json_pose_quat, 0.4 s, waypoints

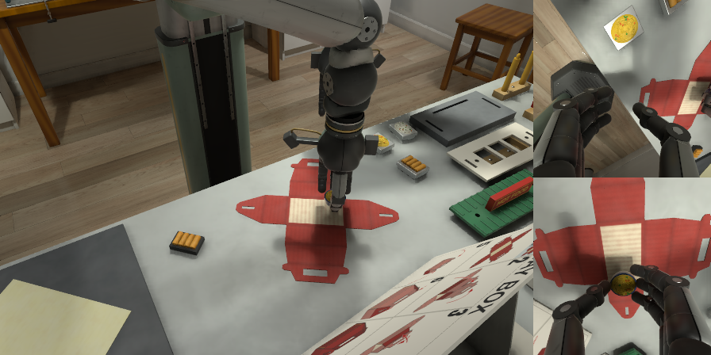R 517 -20 53, 0 -1 -100, -81 59 0, 35, tips 0 -25 144, 23 20 146, 0 27 147, -23 20 146. L 336 111 83, 14 -10 -99, 80 -58 17, 30, tips 0 25 145, 23 -23 147, 0 -23 146, -23 -22 147. Base. Camera 921 -387 577, -65 36 -67, 51 86 -2
{"right": {"position": [0.517, -0.020, 0.053], "rotation": [0.002, 0.453, -0.891, 0.002], "gripper": 0.035, "thumb": [0.000, -0.025, 0.144], "index": [0.023, 0.020, 0.146], "middle": [0.000, 0.027, 0.147], "ring": [-0.023, 0.020, 0.146]}, "left": {"position": [0.336, 0.111, 0.083], "rotation": [0.077, 0.888, 0.451, 0.040], "gripper": 0.030, "thumb": [0.000, 0.025, 0.145], "index": [0.023, -0.023, 0.147], "middle": [0.000, -0.023, 0.146], "ring": [-0.023, -0.022, 0.147]}, "base": [0.000, 0.000, 0.000]}

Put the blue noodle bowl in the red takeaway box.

{"right": {"position": [0.514, -0.020, 0.031], "rotation": [0.000, 0.453, -0.891, 0.008], "gripper": 0.020, "thumb": [0.000, -0.019, 0.143], "middle": [0.000, 0.018, 0.145]}, "left": {"index": [0.023, -0.024, 0.146], "ring": [-0.023, -0.023, 0.147]}}
